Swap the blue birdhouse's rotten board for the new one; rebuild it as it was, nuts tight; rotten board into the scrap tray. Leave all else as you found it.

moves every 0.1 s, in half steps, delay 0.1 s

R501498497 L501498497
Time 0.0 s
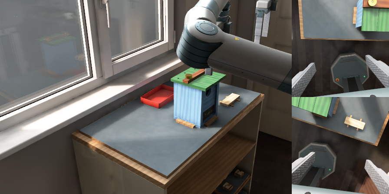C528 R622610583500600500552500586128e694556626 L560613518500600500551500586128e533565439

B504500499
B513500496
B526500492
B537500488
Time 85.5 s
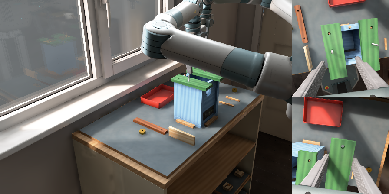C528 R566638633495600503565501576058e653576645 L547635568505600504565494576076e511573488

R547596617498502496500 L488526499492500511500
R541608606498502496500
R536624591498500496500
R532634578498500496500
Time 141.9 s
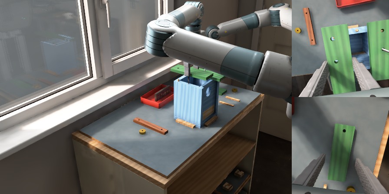C528 R584688655500600500565500576076e667598649 L546639569500600500565500576059e511575491

L501506497
L501510497
L501510497
R501498497 L501512497
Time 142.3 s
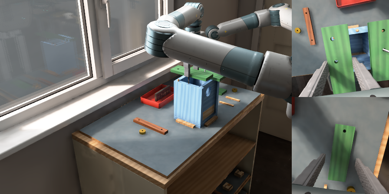C528 R584688655500600500565500576076e667598649 L545640569500600500565500576059e511576491

L501512497
L500514496
L500514496
L500514496
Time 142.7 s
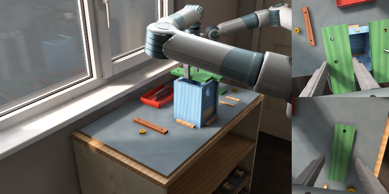C528 R584688655500600500565500576076e667598649 L545643568500600500565500576059e511577491

L501512497
L501512497
L501512497
L501514497
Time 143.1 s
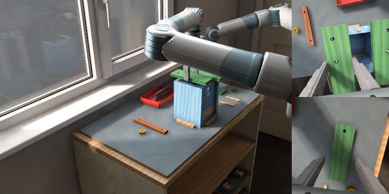C528 R584688655500600500565500576076e667598649 L545645568500600500565500576059e511579491

L501514497
L501514497
L501512497
L501512497
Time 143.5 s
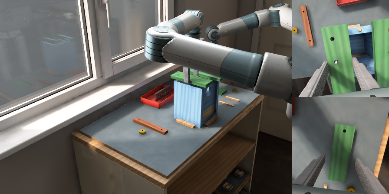C528 R584688655500600500565500576076e667598649 L545648569500600500565500576059e510580491

L501512497
L501514497
L501514497
L501512497
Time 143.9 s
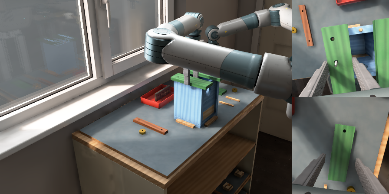C528 R584688655500600500565500576076e667598649 L546650569500600500565500576059e510582491

L501508497
hold
hold
R501514497 L500502496501500502514
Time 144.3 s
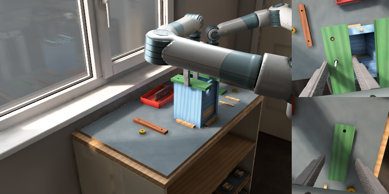C528 R584688655500600500565500576076e667598649 L546651569500600500565500576059e510583491

R501534497500502500500 L500496496
R503552496 L501470497
R501558497 L499436498500500500500
R501550497 L494398496
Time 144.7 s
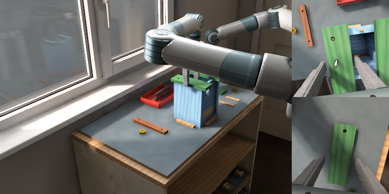C528 R584695655500600500566500575076e666601649 L545648569500600500565500576073e510581491

R501538497 L481380493
R501522497 L448406487
R501510497500500500471 L409452481500500500473
L381508477e476516454
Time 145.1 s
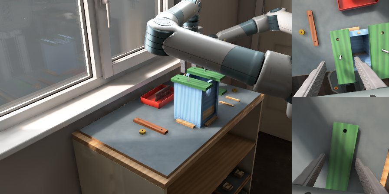C528 R585700655500600500566500575059e665604649 L539633568500600500565500576064e510573487

L366550475e472540456
L366574475e473550457
R501494497 L366584475
R501472497 L369588476
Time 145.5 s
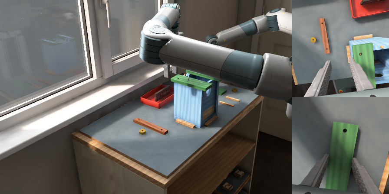C528 R584700655500600500566500575058e665604649 L517643564500600500565500576046e506580480

R501444497 L374594476
R498402492 L382604476
R498370487e507444501 L394616477e492548488
R494348478e504432500 L414630481e493578499
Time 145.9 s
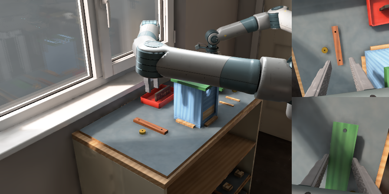C528 R584688655499600500566500575058e667599649 L498659561501600500565500576046e503589476

R490338469 L431636486e499584503
R485340454 L455636490e502590510
R479342441 L472622493
R473350424 L488594497
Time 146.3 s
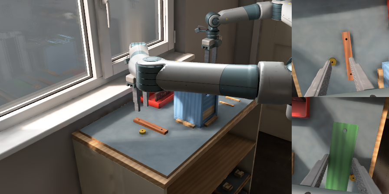C528 R582663649499600500566501575058e667588649 L488681559500600500565500576046e503602476

R469360411 L496564497
R463376394e442438485 L499534498
R457390381e432438481
R453408367e423440477 L501504497
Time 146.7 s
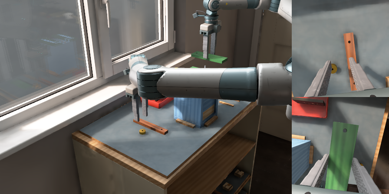C528 R576642634500600500566500575058e660578646 L488689559500600500565500576046e504606476

R449422360500498500500e411444471
R446438353e405452467
R443452348e398456462 L501498497
R444466343e390462455
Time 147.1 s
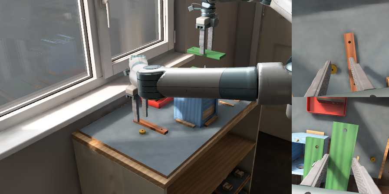C528 R567631611500600501565500576058e646569642 L488689559500600500565500576046e504606476

R442480344e388468449
R445504351e389482448
R452530366e396500452
R467560403e421524469
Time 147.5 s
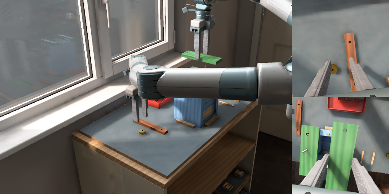C528 R558630587500600501565500576058e629564634 L488689559500600500565500576046e504606476

R482578442e448538485
R493574477
R501556493
R503532496
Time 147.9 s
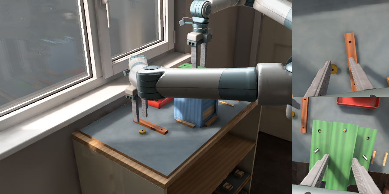C528 R555642580500600500565500576058e622570632 L488690559500600500565500576046e504606476

hold
R501504497
hold
hold
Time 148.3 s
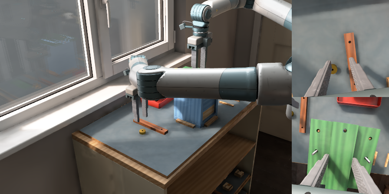C528 R555644580500600500565500576058e622571632 L488689559500600500565500576046e504606476

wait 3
R504498500 L503498501
hold
hold
R502498499
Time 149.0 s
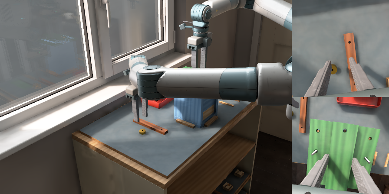C528 R555644580500600500565500576058e622571632 L488689560500600500565500576046e504606477

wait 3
R502500499
R504504498
R504508498
R504510498
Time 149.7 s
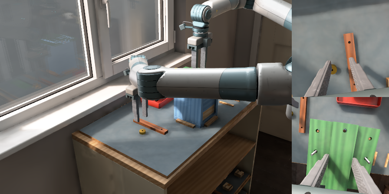C528 R555645580500600500565500576058e622571632 L488689560500600500565500576046e504606477

R501512497
R501512497
R501512497
R502512499
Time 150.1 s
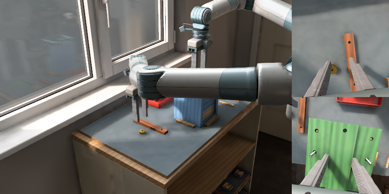C528 R555647580500600500565500576058e622573633 L488689560500600500565500576046e504606477

hold
R502504499
hold
hold
R502500499500500500510 L524510504
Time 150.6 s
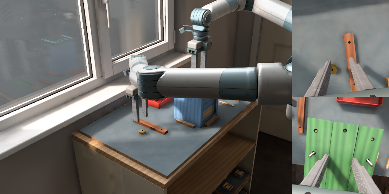C528 R555649580500600500565500576058e622573633 L488689560500600500565500576046e504606477

R502494499500500500509 L545522510
R502470499 L560542514
R505440502 L559554512
R518410516 L541556507
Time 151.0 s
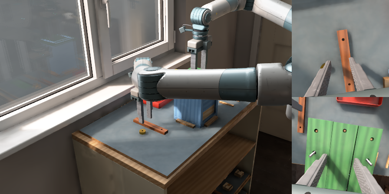C528 R555645580500600500565500576067e622572632 L495695561500600500565500576046e504610478

R537400536e550452512 L524548504
R564426565e583468531 L509532500
R588462589500500500480e611494547 L504516500500500500471
R606496607e630520556
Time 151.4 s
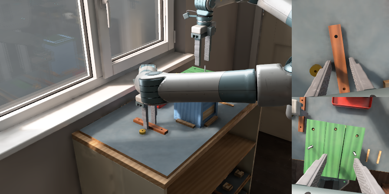C528 R563633589499600500565500576065e634566637 L498702562500600500565500576034e505613479

R612512615e638536554
R613518617e641540546
R612520615e641542537 L501496497
R611524613e639542527 L501474497500496500500
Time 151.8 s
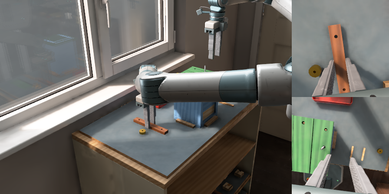C528 R581635608499600500565501576047e658572645 L498702562500600500565500576027e505613479

R608528612e637544519 L501446497500488500500
R609540610e631550511 L501402497500472500500
R605554605e626554505 L501368497500458500500
R598572600e615556499 L501344497500446500500
